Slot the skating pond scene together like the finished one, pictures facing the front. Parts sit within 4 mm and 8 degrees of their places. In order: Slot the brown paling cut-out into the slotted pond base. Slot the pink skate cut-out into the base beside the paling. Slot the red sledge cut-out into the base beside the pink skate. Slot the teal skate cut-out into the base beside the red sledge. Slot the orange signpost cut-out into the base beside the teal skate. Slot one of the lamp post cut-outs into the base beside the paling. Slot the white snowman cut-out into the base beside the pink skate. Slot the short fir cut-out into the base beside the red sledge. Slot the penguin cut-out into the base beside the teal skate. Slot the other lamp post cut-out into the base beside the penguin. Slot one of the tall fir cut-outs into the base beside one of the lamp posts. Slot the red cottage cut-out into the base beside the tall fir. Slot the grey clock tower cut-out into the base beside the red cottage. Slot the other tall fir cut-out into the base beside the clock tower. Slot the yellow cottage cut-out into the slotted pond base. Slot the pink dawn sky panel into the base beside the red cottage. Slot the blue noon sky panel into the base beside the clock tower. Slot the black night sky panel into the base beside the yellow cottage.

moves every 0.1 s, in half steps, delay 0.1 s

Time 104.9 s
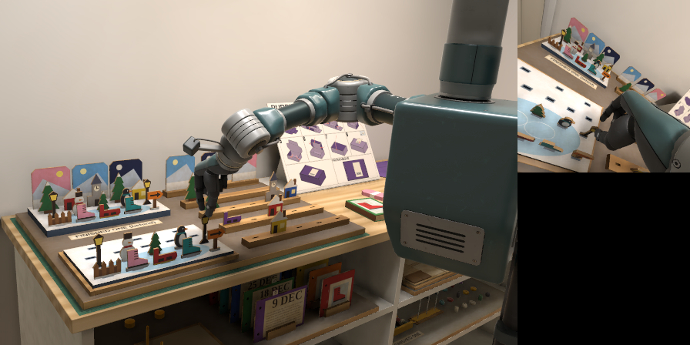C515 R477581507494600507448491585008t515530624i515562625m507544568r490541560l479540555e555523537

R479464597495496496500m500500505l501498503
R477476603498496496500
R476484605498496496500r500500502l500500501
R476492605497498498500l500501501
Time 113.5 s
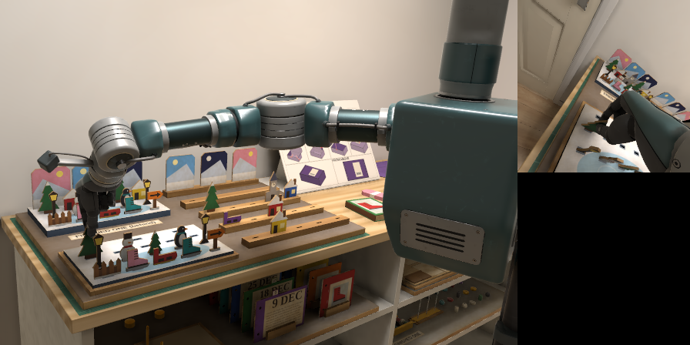C515 R425588477499600505446495584000t516540624i517555625m507545563r490543556l478542551e515532491

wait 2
R501502498t502508497i501492497
Rt501503499i500497499
R501500498t500499500i500501500
Rt500499500i500501500
R503498500t500498500i500502500
R503494500t500498500i500502500
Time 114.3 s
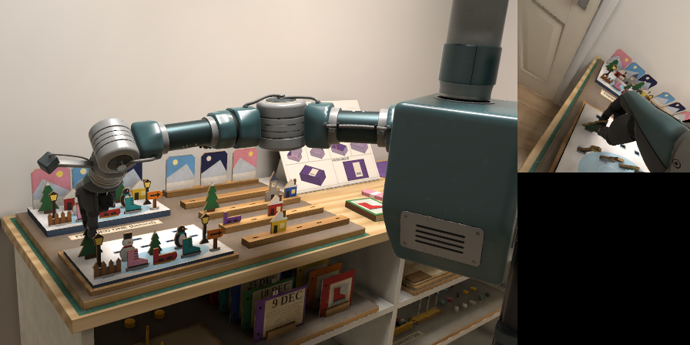C515 R425588477499600505446495584000t515539624i517556625m507545563r490543556l478542551e514533491

R503482502t500494500i499505500m500500501r500499501l500500501
R510472507t500494500i499505500m500498504r500498504l500498504
R533472525t500495500m500497505r500499503l501497504
R556476545m499500505r500498506l500499504
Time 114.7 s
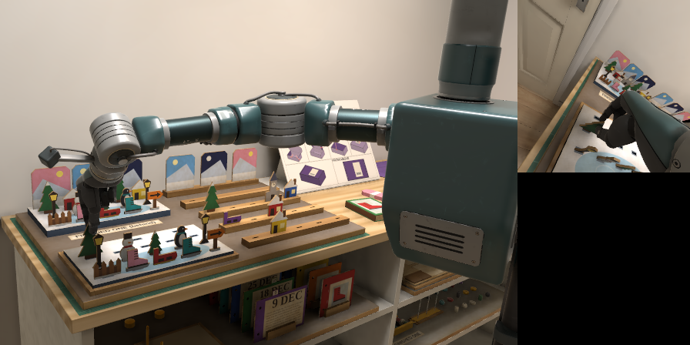C515 R426585478498600505446495584004t515534624i516560625m507545565r490542557l478541552e515531493

R574482561t500498500m500500504r500499504l500500502
R583488566r500500504l500500502
R586492568498498499500m500500502r500500502e570500593
R586496568m500500502r500500502l501500502e577504584
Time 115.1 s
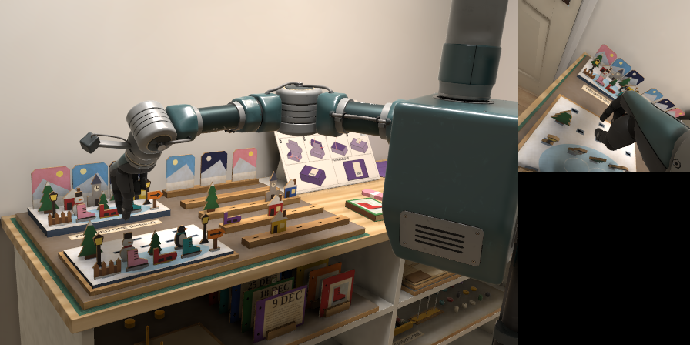C515 R440581490498600505446495584007t515531624i516562625m507543570r490541563l478540556e525528512

R586500568498498499500r500500502
R585500567m500500502r500500502l500500502
R585506567497498498500m499500502
R583502569l500500501
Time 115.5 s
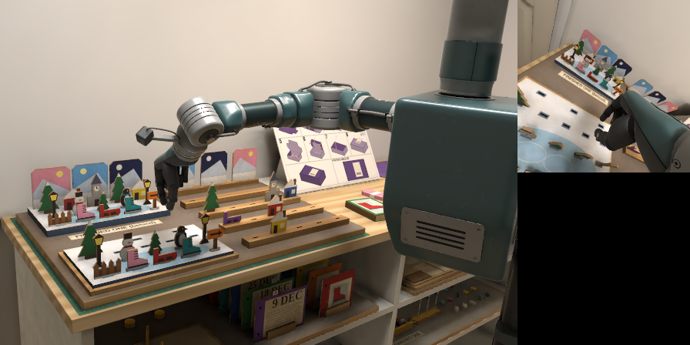C515 R459581506498600504445496583007t515531624i516562625m507543572r490541565l479540558e543528530

R583502569
R585504567500498497500
R583504566l501499501
R583506569498498499500
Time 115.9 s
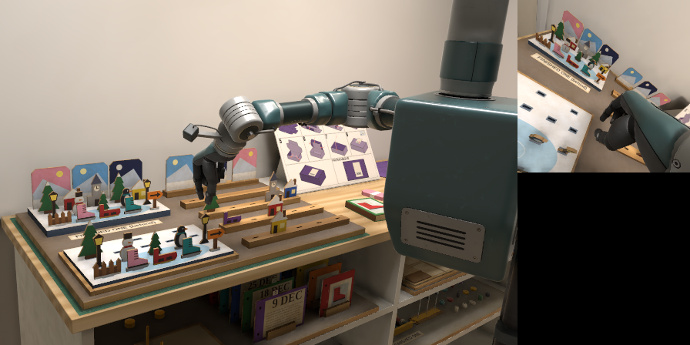C515 R477582521499600502444498583007t515531624i516562625m506543574r490541566l478540559e565528542

R583506569
R585506567
R583506566500500497500
R583508566
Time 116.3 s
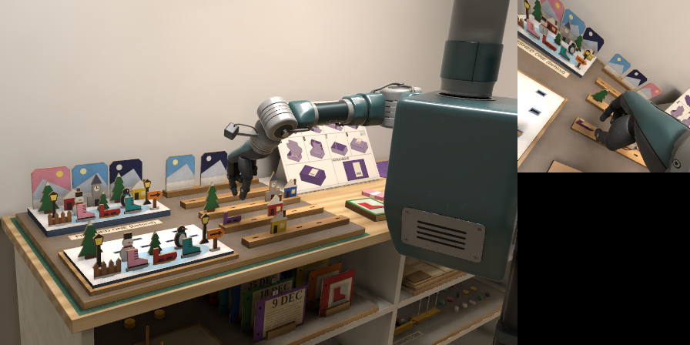C515 R496583537499600501443499582007t515531624i516562625m506543574r490541566l479539560e588528547

R578506562
R570506556
R551504542
R532504524
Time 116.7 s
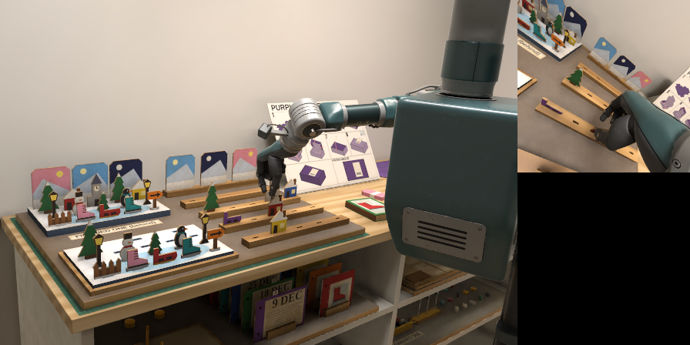C515 R513585551500600500443500582007t515531624i516562625m506543574r490541566l479539560e609528546

R514502511
hold
hold
hold
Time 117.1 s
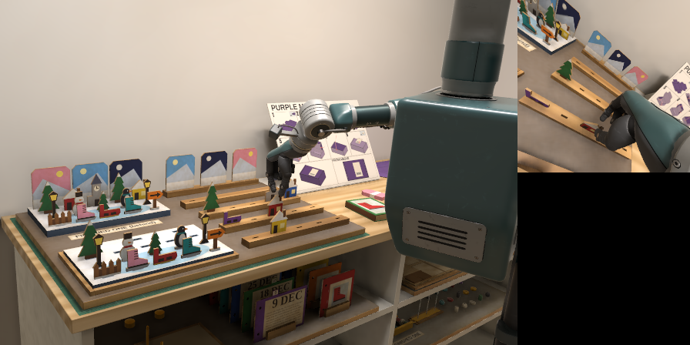C515 R517586555501600500443500582007t515531624i516562625m506543574r490541566l479539560e614528545

hold
hold
hold
R498498496
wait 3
R501510496
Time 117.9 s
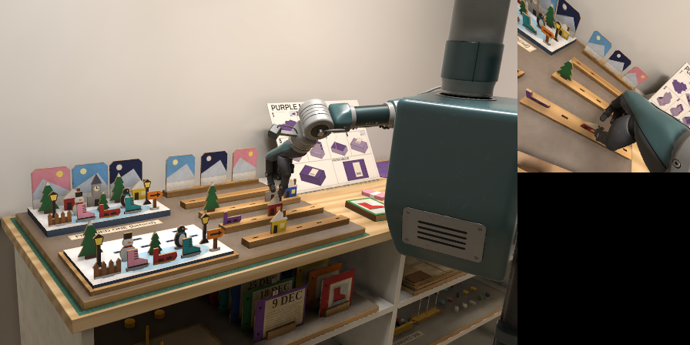C515 R517586555501600500443500582007t515531624i516562625m506543574r490541566l479539560e614528545

R499522494t500501500i500499500
R498526496t500503500i500496500
R500522497
R501514496t500503500i500496500
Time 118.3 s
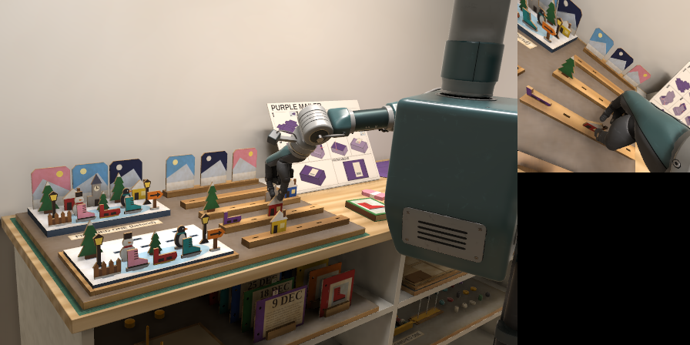C515 R517590554501600500443500582006t515532624i516561625m506543574r490541566l479539560e613529545

R501506496t499503500i500496500
R500502497i500496500
R500502497t500503500i501496500
R500502497t500503500i500496500
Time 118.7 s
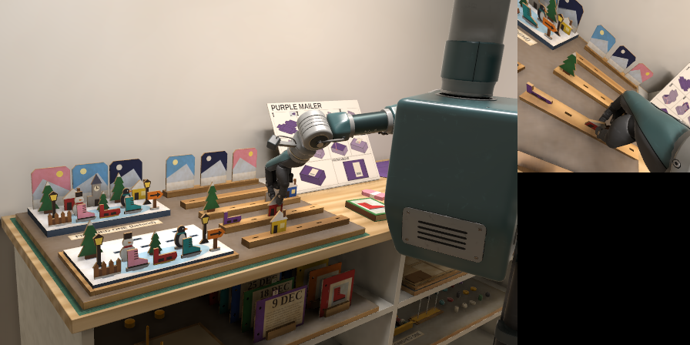C515 R517592554501600500443500582000t515535624i516556625m506543574r490541566l479539560e613530545

Rt500503500i500496500
Rt500499500i500499500
R502496497t501503499i501495498r500500499l500501499
R502484497t501508497i501491496m501500497r500500497l500500498
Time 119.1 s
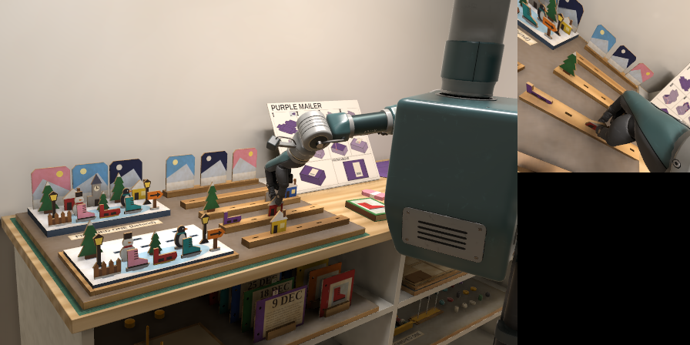C515 R517592554501600500443500582000t515537624i516554626m506543574r490541566l479539560e613530545

R498470496t501512496i502490496l501500497
R490460490m500500497r500500497l501500497
R477456480m500500497r500500497
R456460462m500500497r500500497l501500497
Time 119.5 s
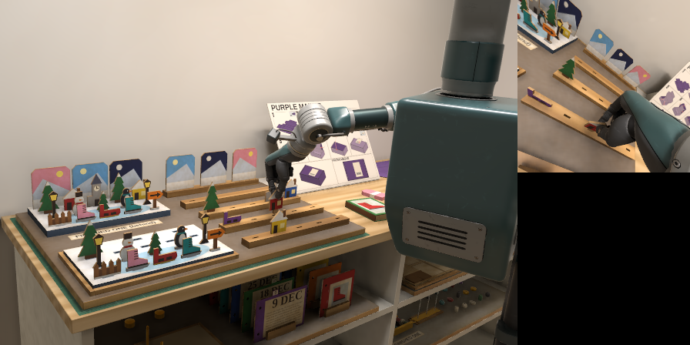C515 R516587554500600500443500582000t515538624i517552625m507543571r490540563l479539557e613529545

R437468444i501490496m500500497r500500497l500500498e427490513
R426476436m500500497r500500497l500500498e410490509
R423480433500502500500m500500497l500500498e404494504
R422484431t502510497m500500497r500501497l500501498e400496496
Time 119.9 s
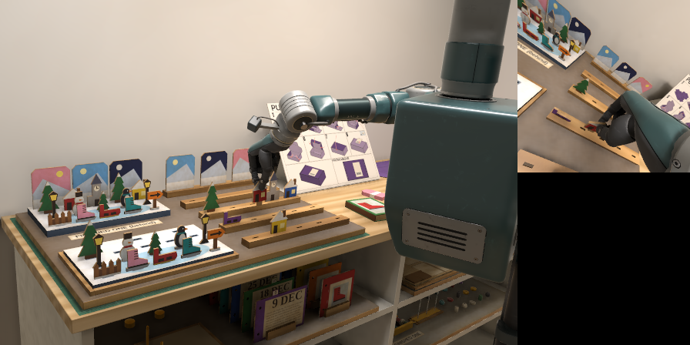C515 R503580543501600500443500582000t514538623i517552625m506543567r490540559l479539554e598527547

R421488429500502500500e399496491
R421492429m500501498l500501499e395500483
R419496431500502500500e398500475
R421498432r499501499l500501499e399502468
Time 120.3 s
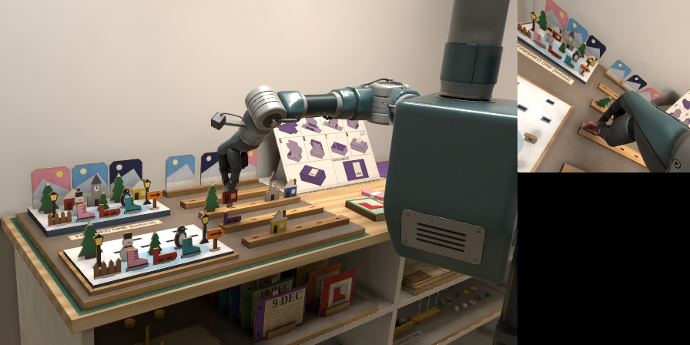C515 R486577528501600500444500583000t515538624i517552625m506544564r490541557l479540552e575526545

R421500432502502501500e405500463
R422504431502504501500
R422508431
R421512432
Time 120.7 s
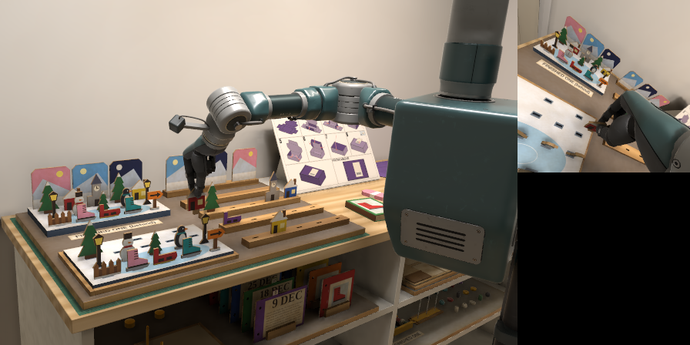C515 R468578514501600501446500584000t515538624i517552625m506544563r490542556l478541551e553526536

R421514432499502502500
R422518431
R424522432
R429524438
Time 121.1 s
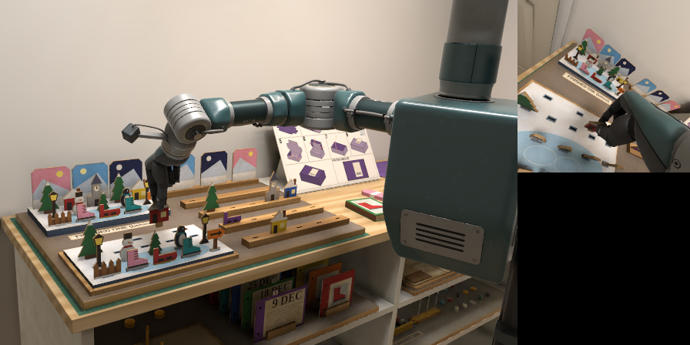C515 R451581499501600500447500585000t515538624i517552625m506544563r490542556l478541551e535528523

R438526445
R456522462
R475516476
R490506490
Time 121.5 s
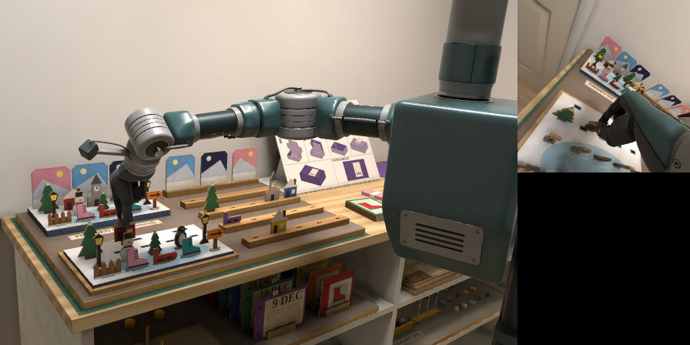C515 R437586488501600500447500585000t515538624i517552625m506544563r490542556l478541551e523531509

hold
hold
R501500498
hold
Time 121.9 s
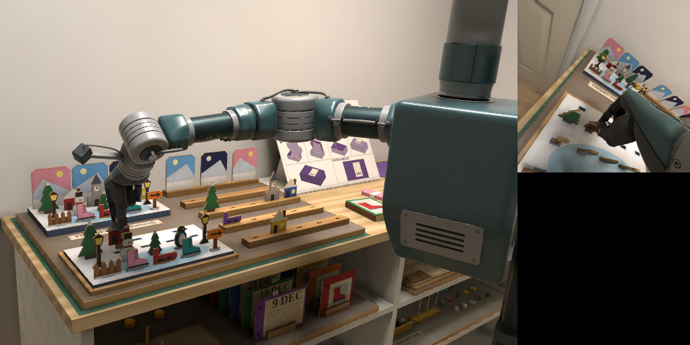C515 R436587487500600500447500585000t515538624i517552625m506544563r490542556l478541551e522531507

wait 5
R503500500
hold
hold
hold
R501498496501500498500
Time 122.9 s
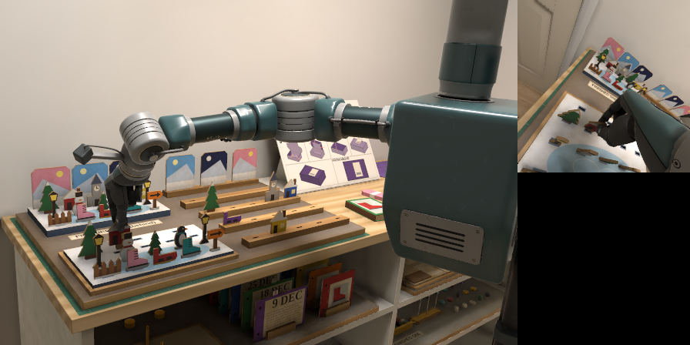C515 R436588487500600500447500585000t515538624i517552625m506544563r490542556l478541551e522532507

hold
R501498498
hold
hold
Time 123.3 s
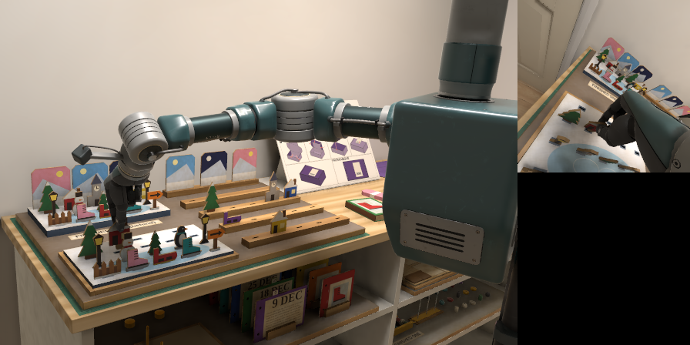C515 R436587487501600501447500585000t515538624i517552625m506544563r490542556l478541551e522531507

hold
R500500497500504500500
R498504499500508500500
R500508497500508500500
R500510497
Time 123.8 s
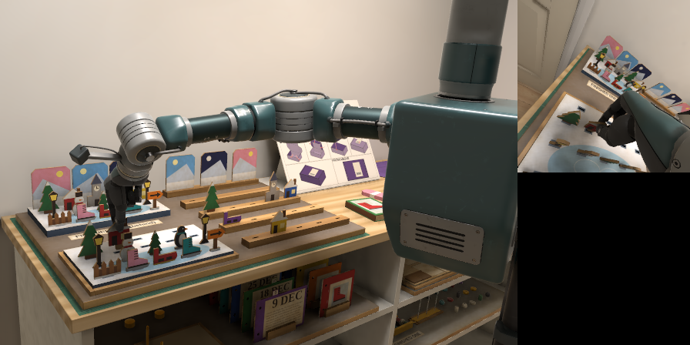C515 R435588487501600501450500587000t515538624i517552625m506544563r490542556l478541551e521532506

R501510496503502500500
R504508495505500504500
R505508494506500505500t503510497i501491497m500501499r500501500l500501500
R504510495506500505500
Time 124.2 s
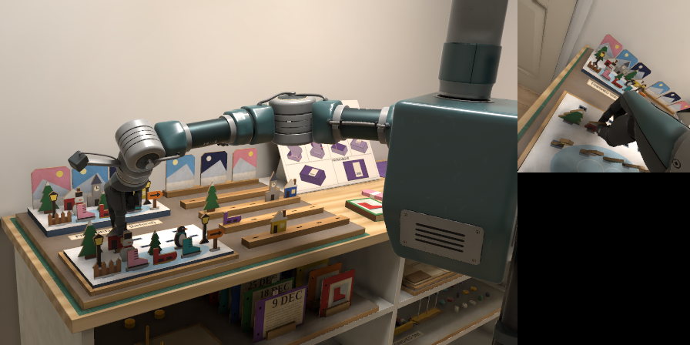C515 R436590487499600503451497587000t515538624i517552625m506545563r490542556l478541551e521533505

R502510494
R502510497502500501500
R501508498
R501506498
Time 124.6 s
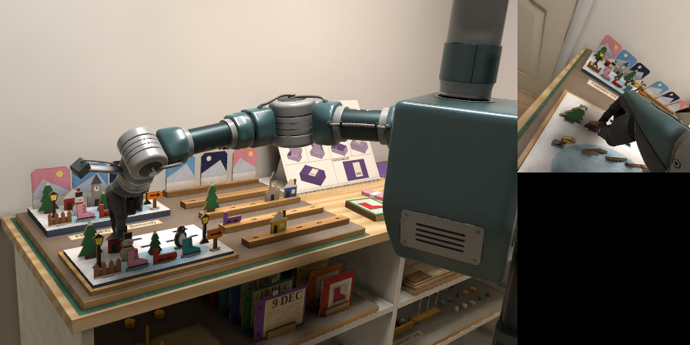C515 R436592486497600505452494587000t515539624i516553626m506545562r490543556l478542551e521534505

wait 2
R501502498t501505499i501495498
R501500498t501500500i500499500
Rt500499500i500501500
R501498498t500499500i500502500
Rt500498500i500502500
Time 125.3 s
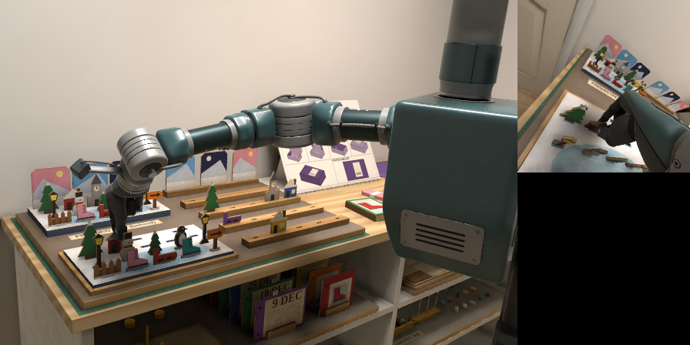C515 R436592486498600505452494587000t515537624i516554626m506545562r490543556l478542551e521534505

R501492498t500497500i499503500
R503482500t500493500i499508500m500499504r500499502l501498502
R508470506t500495500m500500505r500498506l500499503
R525460527t500497500m500499504r500500505l501498505
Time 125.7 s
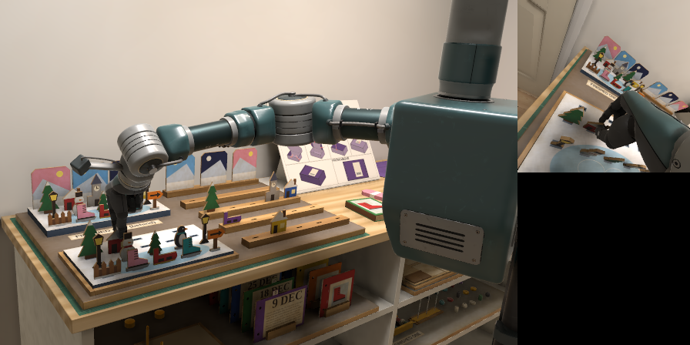C515 R436590487497600505452494587005t515532624i516559626m506545565r490542557l478541552e521533505

R544458548m500498505r500499503l500499503e538486556
R557462566500498500500m500500504r500500502
R564470574m500501504r500500502l500500502
R566476578498498499500m500500502r500500502
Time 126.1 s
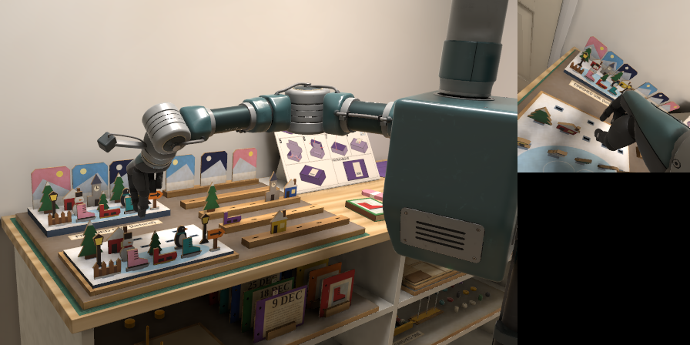C515 R446581498497600505451494587008t515531624i515563626m507544570r490541562l478540556e529529516

R566480578498498499500m500500502r500500502
R567484577500496497500r500500502l501500502
R566488575500496497500m500500502r500500502
R567490577498496499500
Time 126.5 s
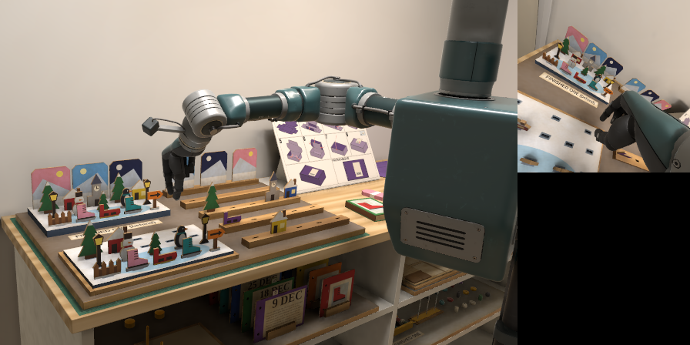C515 R460578516498600504449495586008t515531624i515563626m507544573r490541565l478540558e545526532

R566492578498496499500r500499501l500499501
R568494579498496499500
R566496578498496499500
R566496578498496499500
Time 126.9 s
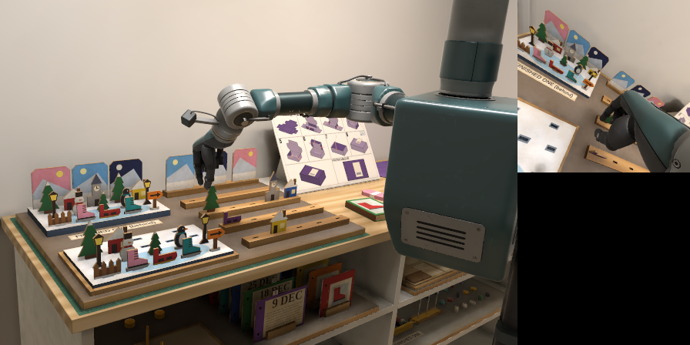C515 R475576534499600502446497584008t515531624i515563626m507544574r490540566l478539560e565525542

R566498578498496499500
R567500577500496497500
R567500577500498497500
R566502578498498499500
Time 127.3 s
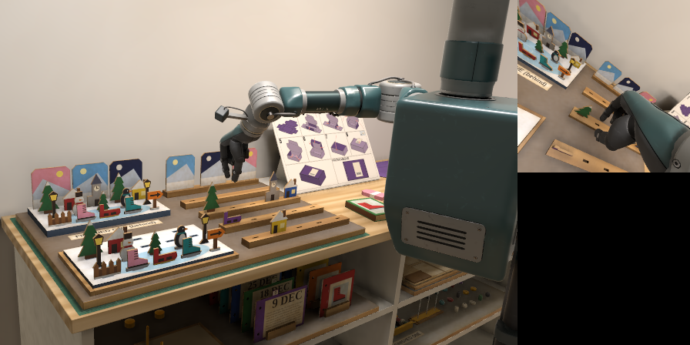C515 R490576552500600501444499583008t515531624i515563626m507544574r490540566l478539560e584525546

R568502579
R568502579
R567504577
R561504572
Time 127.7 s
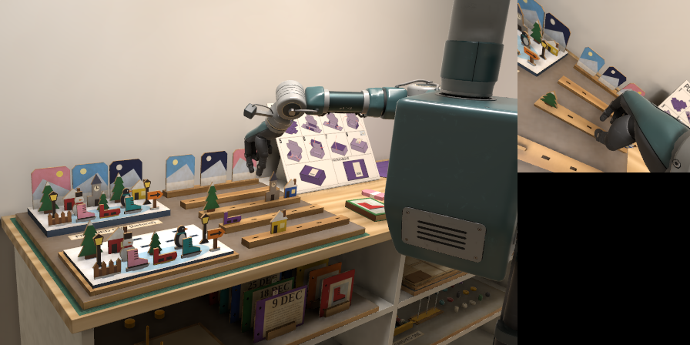C515 R505577570500600500443500582008t515531624i515563626m507544574r490540566l478539560e601526547

R554504564
R540502546
R527500528
R512498511
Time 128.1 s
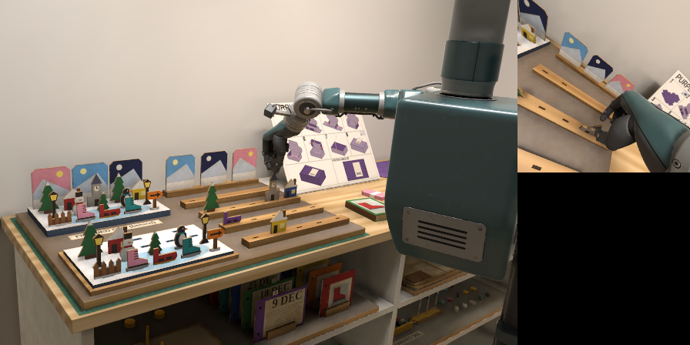C515 R515578582500600500443500582008t515531624i515563626m507544574r490540566l478539560e611527545

hold
hold
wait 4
R499498494
hold
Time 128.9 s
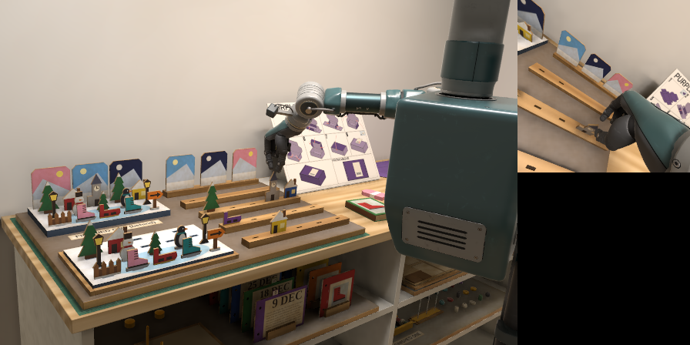C515 R516578583500600500443500582008t515531624i515563626m507544574r490540566l478539560e612527545

R500498497
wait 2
R501512498500498500500
R501528498t500502501i500496500
R502532497t500504501i500494500
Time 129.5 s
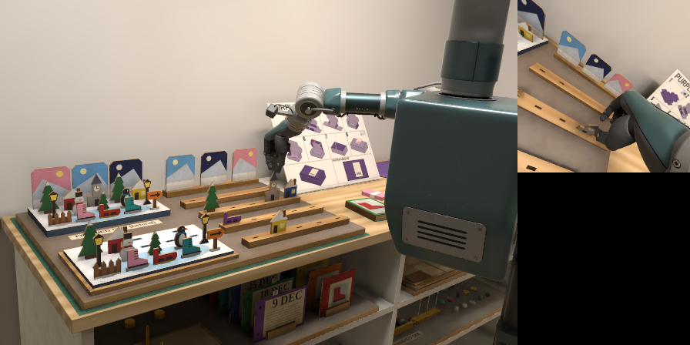C515 R516579583500600500443500582008t515531624i515563626m507544574r490540566l478539560e612527545

R502524497t500505500i501494500
R501514496t500506500i501493500
R501508498t500506500i501494500
R500504497t500505500i501494499
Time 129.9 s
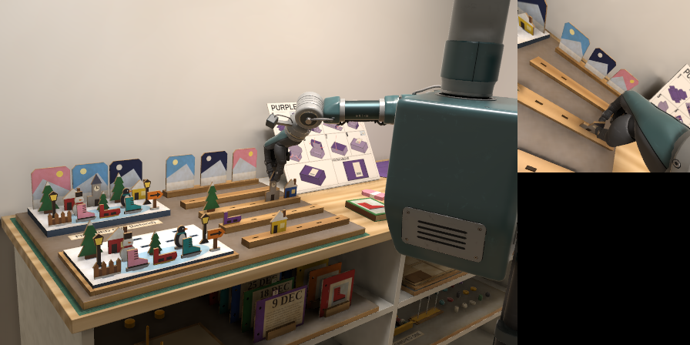C515 R516585583500600500443500582000t515536625i516556626m507544574r490540566l478539560e612528545

Ri500497499
R500502497t501506498i501493498r500500499l501500499
Rt501510496i502489496m500500497r500500497l501501498
Rt501512495i502486495l501500497
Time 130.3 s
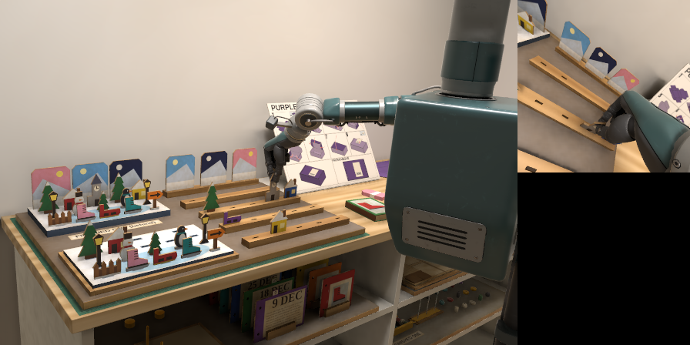C515 R516586583500600500443500582000t515538625i516554626m507544574r490540566l479539560e612529545

R501496496i502487495m500500497r500500497l501500497
R501482496i502489496m500500497r500500497l501500497
R501468496m500500497r500500497
R494460488m500500497r500500497l500500498
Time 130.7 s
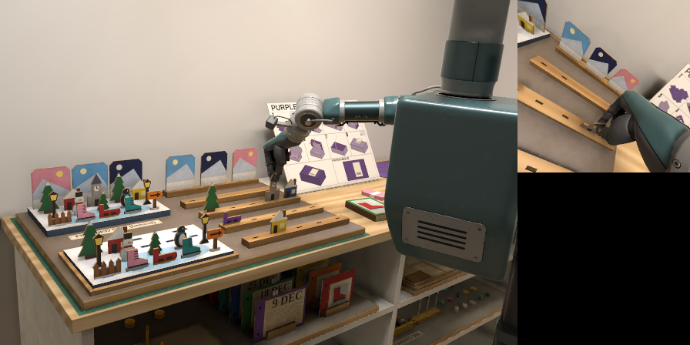C515 R516585583500600500443500582000t515538624i516552626m507544570r490540562l479539556e612528545

R482460474t502512496m500500497r500500497l500500498
R462468448
R445478428m500500497r500501498l500501498
R436486416
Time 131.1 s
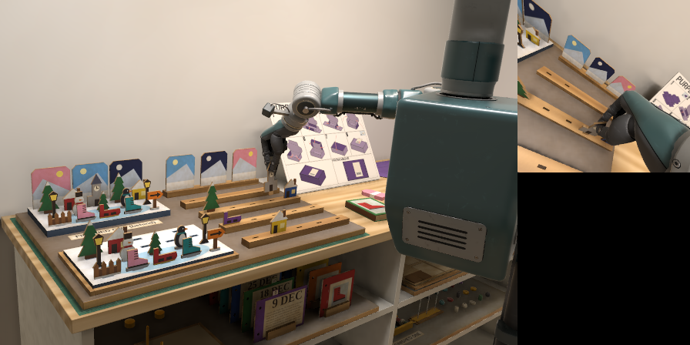C515 R512577578500600500443500582000t515539624i517552626m507544566r490540559l479539553e609527546

R433492413500502500500m500500497r500501498
R434496412
R434498412498502499500m500501498r500501499l500501499
R434498412498504499500
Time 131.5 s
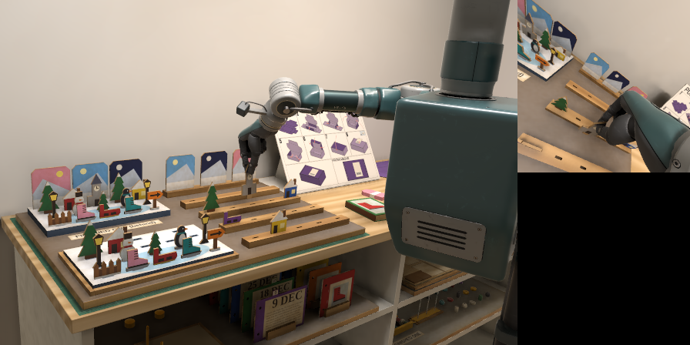C515 R497575559500600500443500582000t515539624i517552626m507544563r490541557l479540552e595527547

R434500412
R434502412500502500500r499501499l500501500
R434502415500502500500
R434504415500502500500
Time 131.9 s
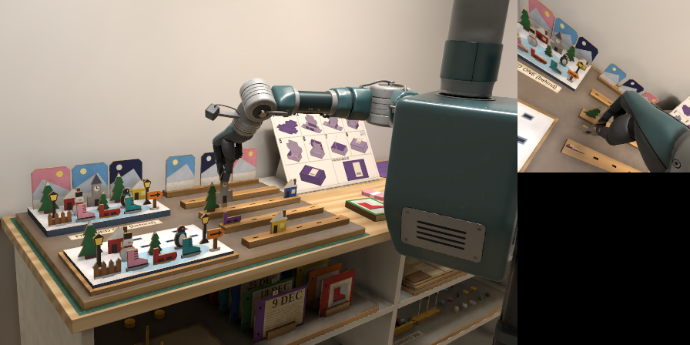C515 R482575541501600500445501584000t515539624i517552626m507545562r490542556l478541551e576528545

R434506412500502500500
R434506412500502500500
R433506413
R434508415
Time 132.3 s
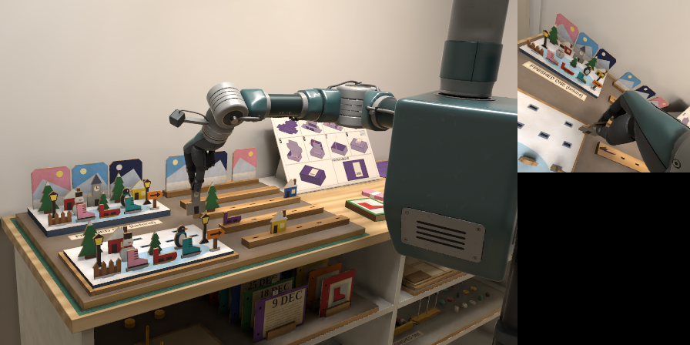C515 R467577522501600500447501585000t515539624i517552626m507545562r490542556l478542551e556528538

R436510413500502500500e418480445
R439512418
R445512428
R462514448
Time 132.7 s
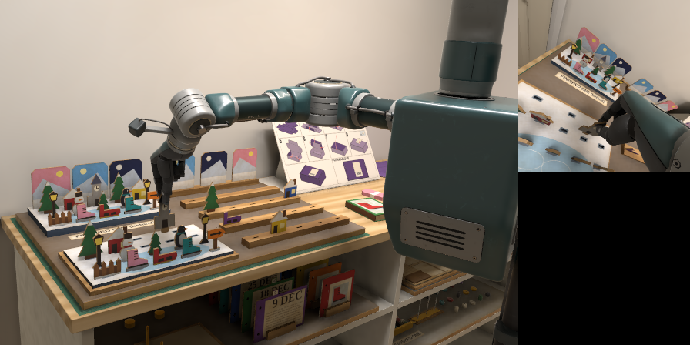C515 R453579504501600500448501585000t515539624i517552626m507545562r490542556l478542551e538526526

R477508467
R491504486
hold
hold
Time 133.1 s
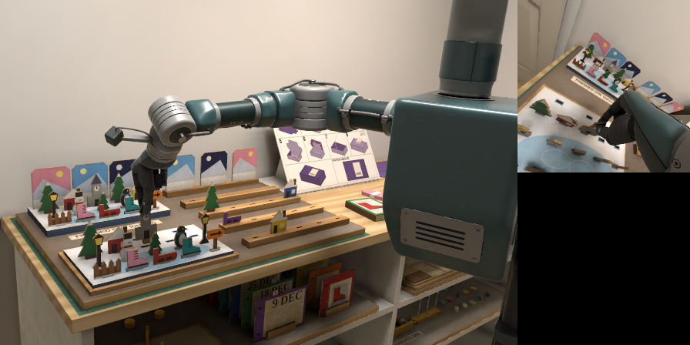C515 R447581496501600500448501585000t515539624i517552626m507545562r490542556l478542551e531527519

hold
R501498496
hold
Rt504512496r500501500
hold
